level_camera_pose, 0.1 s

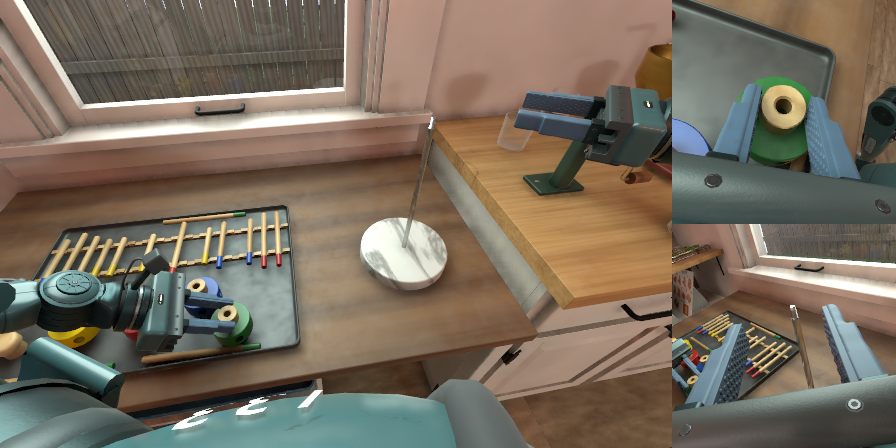R 250 178 385, -85 7 53, 53 0 85, 56. L -187 479 262, 77 60 23, 29 0 -96, 34. Base. Head 21 45. Camera 554, 0 71 71, 100 0 0
R563544346415507553553500585056 L453620315577560523529500404034 B500500500 E500500

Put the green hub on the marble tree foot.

L453620315577560523529500404018 E499500
